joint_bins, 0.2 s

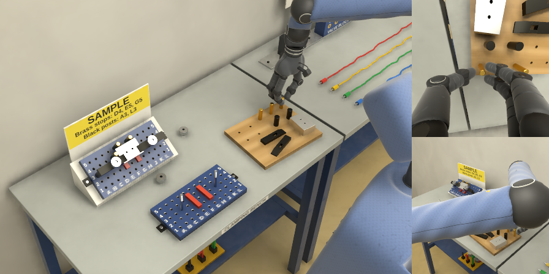R joints 119 52 -122 107 -73 17 55, 738 -355 928, 0 9 -100, 4 99 9, 18, tips 0 -21 176, 15 19 178, -15 19 178. Torso joints 598. Base. Camera -259 766 2155, 57 -44 -70, -61 -79 1

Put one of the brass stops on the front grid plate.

127 128 128 128 128 127 128 17 128 129 128 128 127 128 128 127 128 128 128 128 128
